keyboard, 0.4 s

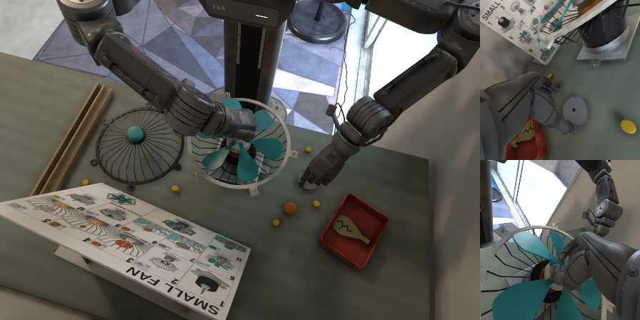R 19 589 351, 0 99 14, 96 -3 26, 2, tips 15 28 91, 15 46 92, 5 38 52, -9 36 47, -18 35 43. L 211 684 284, 0 100 -1, 73 1 69, 49, tips 12 3 105, 13 -81 105, 5 -37 62, -8 -34 55, -18 -33 50. Base. Camera 732, 3 90 42, 100 -4 0

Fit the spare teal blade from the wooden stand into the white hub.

R> f4 s1 k2 x2
